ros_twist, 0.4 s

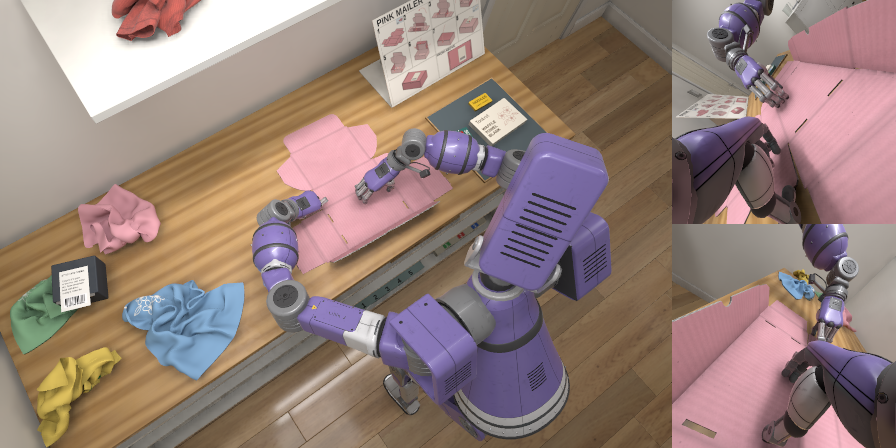R 519 -67 837, 1 0 -100, 14 99 1, 70, tips 16 2 124, 21 88 125, 4 87 125, -12 90 122. L 597 136 827, 29 -12 -95, 7 99 -10, 31, tips 16 -15 108, 16 -79 108, 6 -44 74, -10 -40 66. Base. Camera 31 455 2212, 32 -24 -92, -57 -82 2

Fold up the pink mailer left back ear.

right_twist: {linear: {x: 0.000, y: 0.000, z: 0.000}, angular: {x: 0.00, y: 0.00, z: 0.00}}
right_gripper: {position: 0.068}
right_thumb: {thumb_x: 0.000, thumb_y: 0.000, thumb_z: 0.000}
right_index: {index_x: 0.000, index_y: 0.000, index_z: 0.000}
right_middle: {middle_x: 0.000, middle_y: 0.000, middle_z: 0.000}
right_ring: {ring_x: 0.000, ring_y: 0.000, ring_z: 0.000}
left_twist: {linear: {x: -0.001, y: -0.015, z: 0.052}, angular: {x: 0.00, y: 0.00, z: 0.00}}
left_gripper: {position: 0.027}
left_thumb: {thumb_x: 0.000, thumb_y: -0.003, thumb_z: -0.001}
left_index: {index_x: 0.000, index_y: 0.000, index_z: 0.000}
left_middle: {middle_x: 0.000, middle_y: 0.000, middle_z: 0.000}
left_ring: {ring_x: 0.000, ring_y: 0.000, ring_z: 0.000}
cmd_vel: {linear: {x: 0.000, y: 0.000}, angular: {z: 0.000}}
